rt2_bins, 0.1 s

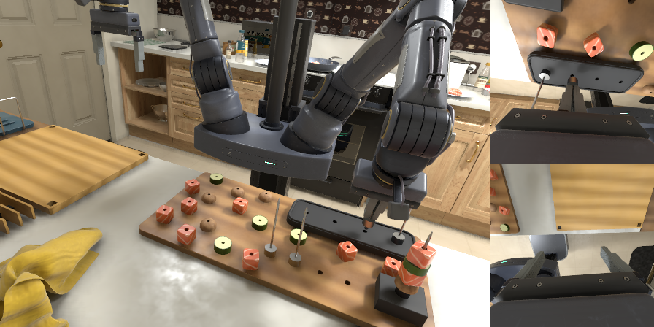R 330 -338 262, 0 0 -100, 0 -100 0, 110. L 431 329 87, -41 0 -91, 0 -100 0, 3. Base. Camera 976 228 421, -85 -26 -46, -34 94 9

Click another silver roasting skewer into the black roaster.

0 128 128 128 128 128 128 0 126 128 127 128 128 128 255 128 128 128
